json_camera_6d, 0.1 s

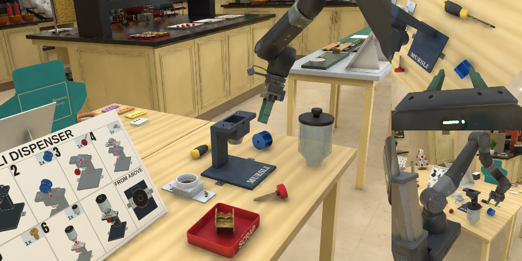R 229 -38 1332, -28 96 8, -1 -9 100, 60. Base. Camera 1325, -6 -93 -36
{"arm": {"position": [0.229, -0.038, 1.332], "rotation": [-0.959, -0.282, -0.034, -0.009, -0.089, 0.996], "gripper": 0.060}, "base": [0.000, 0.000, 0.000]}

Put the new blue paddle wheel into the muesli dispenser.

{"arm": {"position": [0.228, -0.043, 1.331], "rotation": [-0.950, -0.192, 0.245, 0.278, -0.168, 0.946], "gripper": 0.060}, "base": [0.000, 0.000, 0.000]}
